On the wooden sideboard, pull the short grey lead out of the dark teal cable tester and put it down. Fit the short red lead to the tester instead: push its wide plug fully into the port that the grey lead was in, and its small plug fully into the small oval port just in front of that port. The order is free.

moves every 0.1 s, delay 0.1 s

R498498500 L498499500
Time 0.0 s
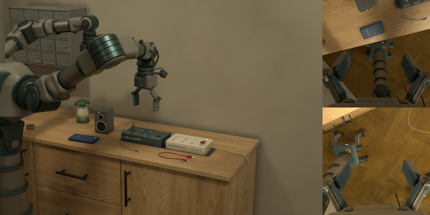C517 R487629677500600500572500431096e458562603 L422615773499600500573500432096e345573794

B501496500
B505485500
B510470500
B513457501
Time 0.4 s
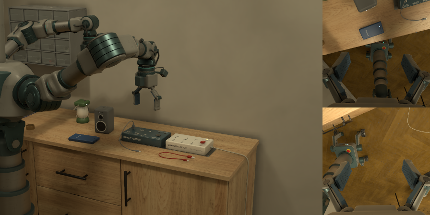C517 R490628676501600499572499431096e464562601 L425615772500600499573499432096e351573791

B516448501
R507503492 B517444500
B517446500
B515453500
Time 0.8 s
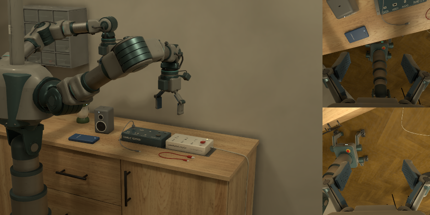C517 R516630663499600500573500431096e486563589 L451615759499600500573501432096e374573780

B512464500
B508478500
hold
hold
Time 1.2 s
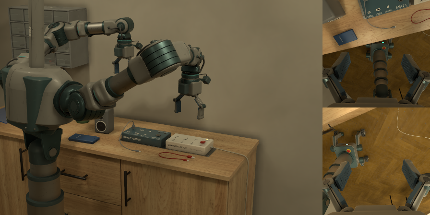C517 R527630658499600500573501431096e496560586 L462615754499600501573501432096e381573776

hold
hold
hold
hold
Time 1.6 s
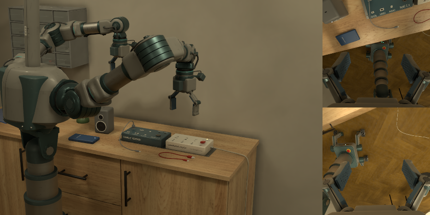C517 R523628661500600499573499431096e495561586 L458615757500600499573500432096e381573777

hold
hold
L498498500
hold
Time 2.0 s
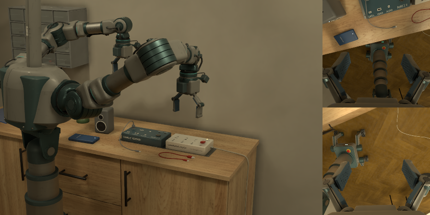C517 R525629659500600500573500431096e496562585 L460615754499600500573501432096e383573775

R497498501 L497501502500500500495 B500500500
L498507504501498499500
L501515507502496498485
L503526513504495497500
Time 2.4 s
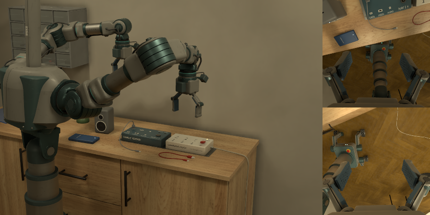C517 R525629659500600499573500431096e496562585 L460618756500600502575501434084e382575776

R499498500 L504535519505493496484
L504542523506491495500
L504545525507490495481
L504547524507490495500e501518506
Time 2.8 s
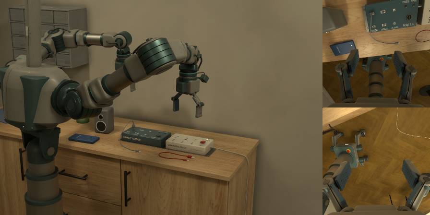C517 R525629659500600499573500431096e496562585 L463636766506599510583501444060e381582780

L505547524507490495484
L505547523507491495500
L504547520506493496496
L503544515503496497500
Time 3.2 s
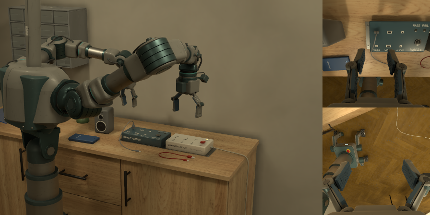C517 R525629659500600499573500431096e496561585 L466657775509597520589501455042e382591782

L502538510
L501527506
L500516503501500499500
L500507501
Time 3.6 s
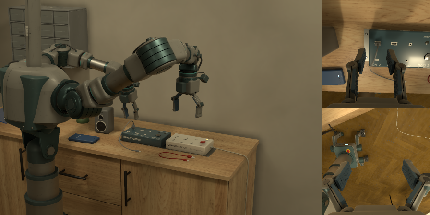C517 R525629659500600499573500431096e496561585 L467671778511597522590500456042e384598783

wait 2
L498498500
hold
L498498500
L497497500
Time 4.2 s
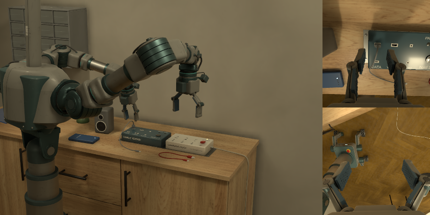C517 R525629659500600499573500431096e496562585 L467671778511597522590500456042e384598783

hold
hold
hold
L500505501500500500496
L502512501500500500491
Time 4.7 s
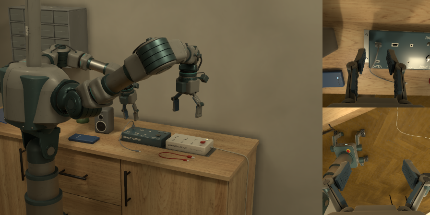C517 R525629659500600499573500431096e496561585 L467671779511597522590500456042e384599783

L503518502
L503520503500500500495
L502517503
L501512502
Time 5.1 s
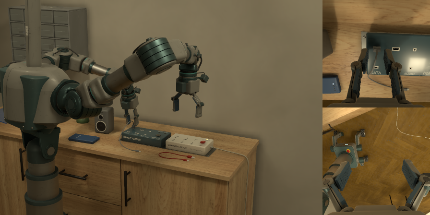C517 R525629659500600499573500431096e496561585 L469680780510597522590500456029e387604782

L500505501
hold
hold
L498499500500500499472
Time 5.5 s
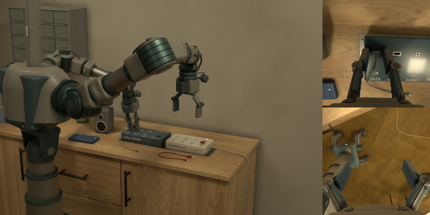C517 R525629659500600499573500431096e496561585 L469682780510597522590500456029e387605782

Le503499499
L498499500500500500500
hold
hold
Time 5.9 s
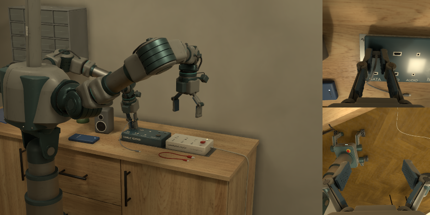C517 R525629659500600499573500431096e496562585 L469682780511597522590500456015e387604782

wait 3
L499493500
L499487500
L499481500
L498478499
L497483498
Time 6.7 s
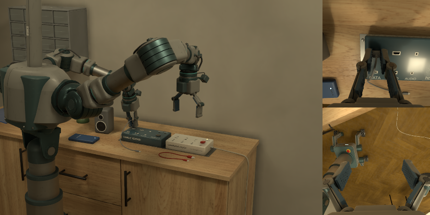C517 R525629659500600499573500431096e496562585 L469677780511597522590500456016e386601782

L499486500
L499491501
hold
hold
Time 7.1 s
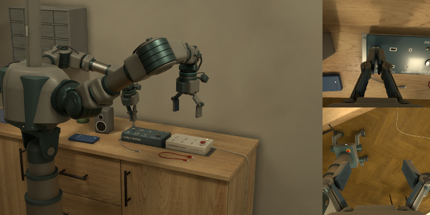C517 R525629659500600499573500431096e496562585 L469673780511597522590500456002e386599782

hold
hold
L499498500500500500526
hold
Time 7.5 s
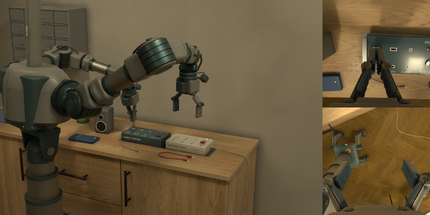C517 R525629659500600499573500431096e496562585 L469673780511597522590500456003e386599782

hold
hold
hold
hold
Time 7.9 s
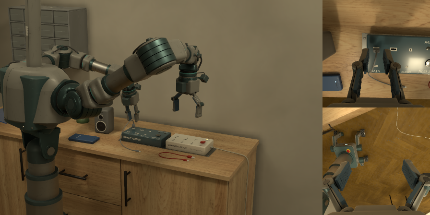C517 R525629659500600499573500431096e496562585 L469673780511597522590500456028e386599782

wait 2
L498501500
L498505500
L498510499
L499513499
L499513500
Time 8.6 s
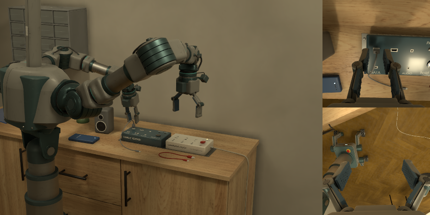C517 R525629659500600499573500431096e496562585 L469676780511597522590500456028e386602782

L499511500
L498509500
hold
hold
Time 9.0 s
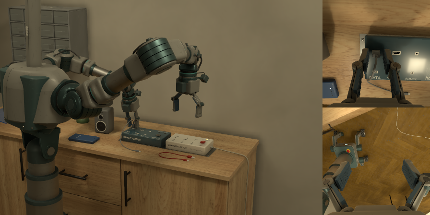C517 R525629659500600499573500431096e496562585 L469681780511597522590500456028e387604782

L499498500500500500472
hold
hold
hold
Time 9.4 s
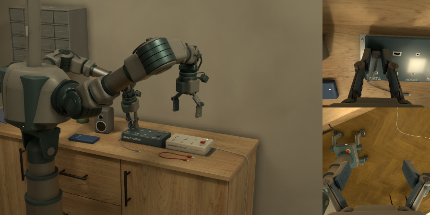C517 R525629659500600499573500431096e496562585 L469681780510597522590500456015e387604782

hold
hold
L498496499
L498493499
L498490499
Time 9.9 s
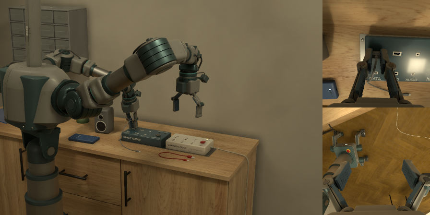C517 R526629659500600499573500431096e496562585 L469681780510597521590500456015e387604782

L498487499
L498483499
L498485499
L499486500
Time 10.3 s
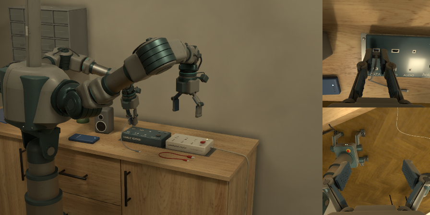C517 R525629659500600500573500431096e496562585 L469676780511597522590500456015e386601782

L499487501
L499491500
hold
hold
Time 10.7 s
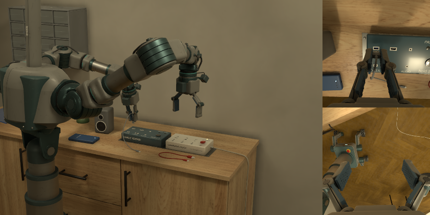C517 R525629659500600499573500431096e496562585 L469672780510597522590500456015e386599782

hold
hold
hold
hold
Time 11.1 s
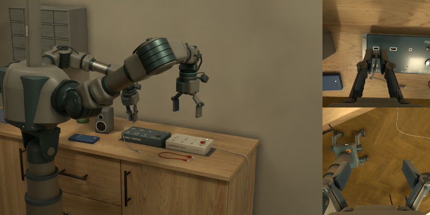C517 R525629659500600499573500431096e496562585 L469673780510597522590500456015e386600782

L499499500
hold
hold
hold
L497497496498500501500
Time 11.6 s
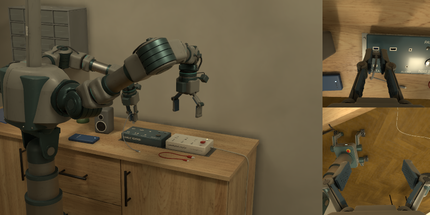C517 R525629659500600499573500431096e496562585 L469673780510597522590500456015e386600782

L494496491495500502500
L491495485491500503500
L489495480488500505500
L486495477486500507500
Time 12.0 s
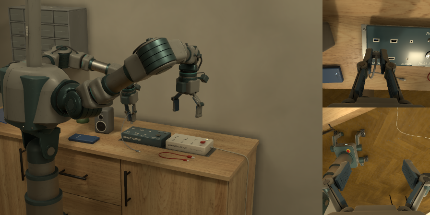C517 R525629659500600499573500431096e496562585 L466671774506599510590499456015e385600783

L483496476485500508500
L479500476484500508500
L476504478483500508500
L474506480483500508500
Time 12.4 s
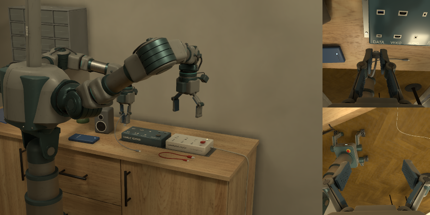C517 R525629659500600500573500431096e496562585 L456672763492598484590500456015e382603784

L474507481483500508500e493513503
L474508480483500508500e492513503
L475509481483500508500
L479518485484500507500
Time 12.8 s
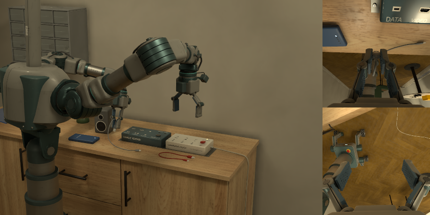C517 R525629659500600499573500431096e496562585 L447676756482592464590500456015e378609786

L486525491485500507500
L492528495488500506500
L496526497492500504500
L498520499496500502500
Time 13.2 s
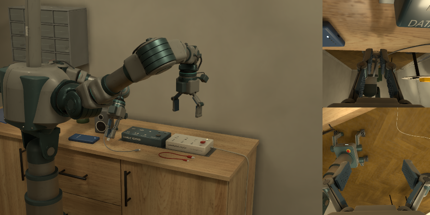C517 R525629659500600499573500431096e496562585 L443687753474582448590500456015e379620784

L499514499499500500526
L499506500
hold
hold
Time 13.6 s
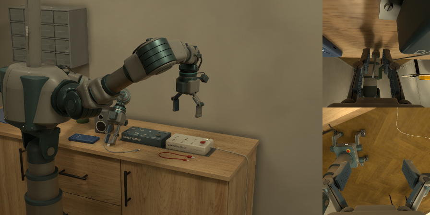C517 R525629659500600499573500431096e496562585 L444691753474581447590500456041e380622784

L499498500500500500500
hold
hold
L498499500
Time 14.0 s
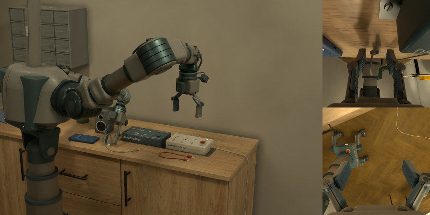C517 R525629659500600499573500431096e496562585 L444691753474581447590500456041e380622784

hold
hold
hold
hold
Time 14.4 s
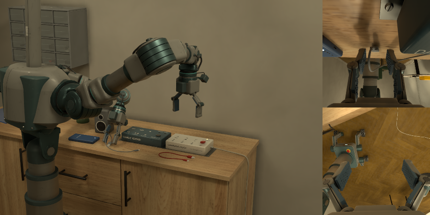C517 R525629659500600499573500431096e496562585 L443691753474581447590500456041e380622784

L500490501499498500500
L501480503499496500500
L502468505498494500500
L504460505497491501500e496482503
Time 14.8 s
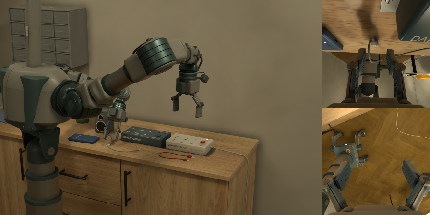C517 R525629659500600499573500431096e496562585 L444684755477580445592500461041e378620785

L516457499495485500500
L529463490493478499496
L540479479491474498500
L547494472490473497494
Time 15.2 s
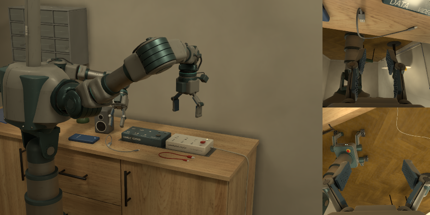C517 R525629659500600499573500431096e496561585 L456669751496574433599497489037e378615785

L550501468490472496500e512514495
L551502468490471496500
L551502468490471496500
L551502469491471496496
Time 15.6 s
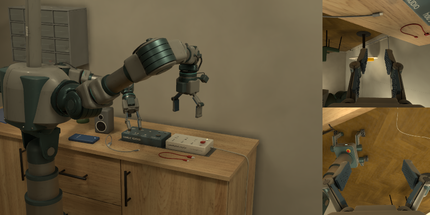C517 R525629659500600500573500431096e496562585 L478670737527564428595494531035e384621783

L551501469491471495500
L551501469491470495500e520506489
L551503469491471495500e527500486
L549505471491472495500
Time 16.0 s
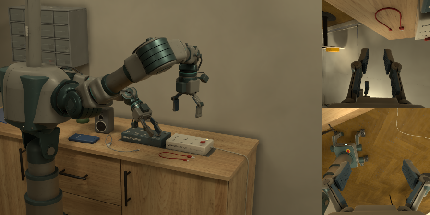C517 R525629659500600499573500431096e496561585 L500672724558553438574497567031e393623778

L544510475493476495500
L538514479495481496497
L532520483497486496500
L528522486499489496500
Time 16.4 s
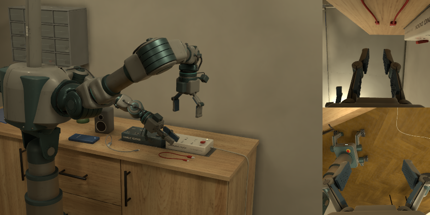C517 R525629659500600499573500431096e496562585 L518678714576545453552501585028e407622768

L520519490499492497500
L512512494500494498500
L505506497
hold
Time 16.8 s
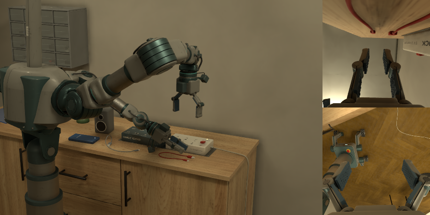C517 R525629659500600499573500431096e496561585 L525684711581542460545500590028e414624761

hold
L498498500500500500500
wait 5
L498497499
hold
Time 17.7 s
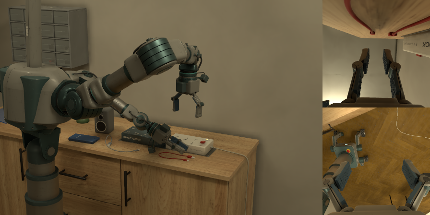C517 R525629659500600499573500431096e496561585 L525684711581542460544500590028e414624761

hold
hold
L499504497500500500497
L500511494500500500494
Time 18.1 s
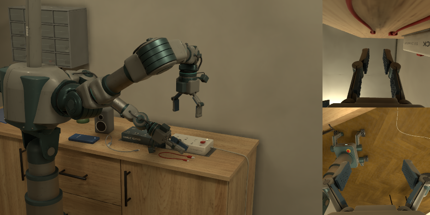C517 R525629659500600499573500431096e496561585 L525684711581542460544500590028e414624760

L499514493
L499514495
L499512497
L498509498
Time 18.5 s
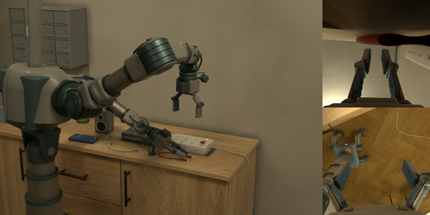C517 R525629659500600499573500431096e496561585 L525692709581542459545500589022e414631758

L498503500
hold
hold
L498500500500500500479
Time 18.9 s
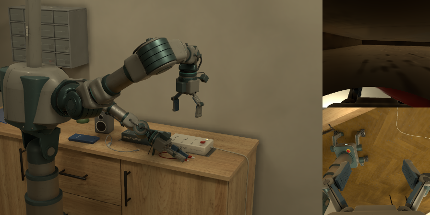C517 R525629659500600499573500431096e496561585 L525693709581542460544500590022e414633758

hold
hold
L499500501
hold
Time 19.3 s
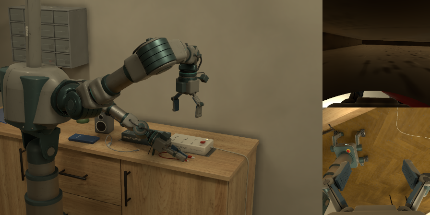C517 R525629659500600499573500431096e496561585 L525693708581541459545501590010e413634758

hold
L497493501502502502500
L495485503503504504500
L493473504505507505500
L491465505506510507500
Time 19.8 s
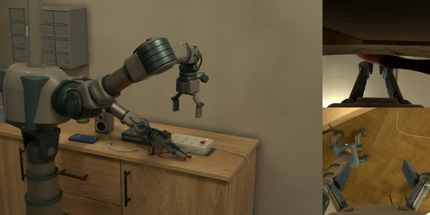C517 R525629659500600499573500431096e496561585 L524689709578546458548499588010e414626760

L489458506507512509500
L488453507508513510500
L487452508508513511500
L487452508508514511500
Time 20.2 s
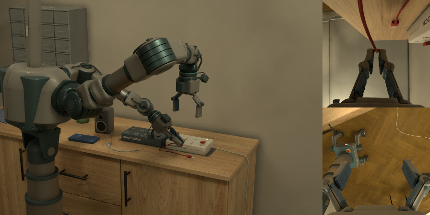C517 R525629659500600499573500431096e496561585 L520672713564560452562497578010e413609764

L487452508508514511500
L487453509508514511500
L485456509509514510500
L484461510509514509500
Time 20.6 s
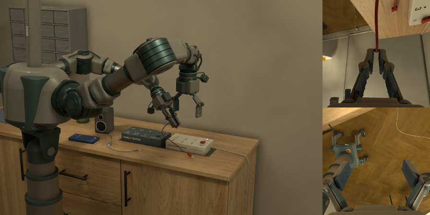C517 R525629659500600499573500431096e496561585 L515653717543575449577499564010e413597762

L482467513510513508500
L480473515511513508500e505477487
L478480517512514507500
L477485518513514505500
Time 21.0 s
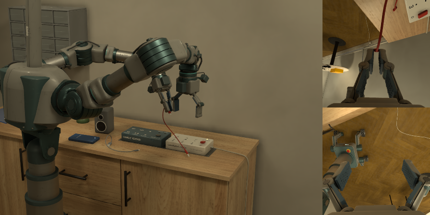C517 R525629659500600499573500431096e496561585 L508641723525586456588499548010e414587759

L475492520514513504500
L474496521514513503500
L474498522514513503500
L474498523514513503500
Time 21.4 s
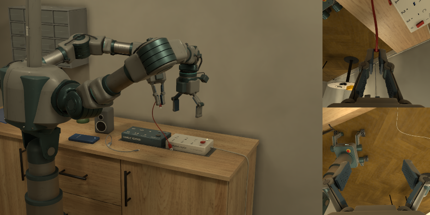C517 R525629659500600499573500431096e496561585 L498638732513595470596496529010e410581760

L474498522514513503500
L474499522513513503500
L475499522513513503500
L475499522514512502500e489486502
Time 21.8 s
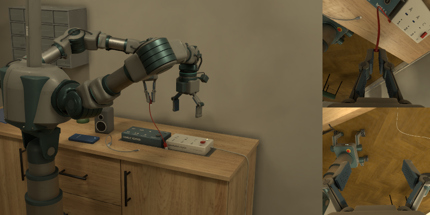C517 R525629659500600499573500431096e496561585 L487638743505599490600496507010e404576763

L474498522514512502500
L474498522514512503500
L475498522514513503500
L475498521514513503500
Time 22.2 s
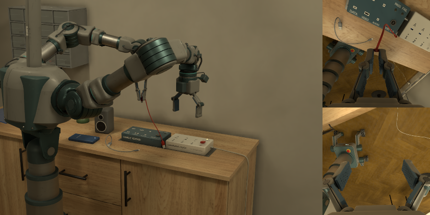C517 R525629659500600500573500431096e496561585 L477638751502600508599498490010e397570765

L475498522513512503500
L475500522513512502500
L476507521514512502500e487491502
L479517519513512502500
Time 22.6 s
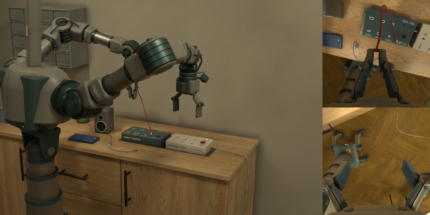C517 R525629659500600500573500431096e496562585 L468639761503596527596505472010e389565767

L486532512510510501500
L492544507507507500500
L496551503505504499500
L498550500503503498500e518523502
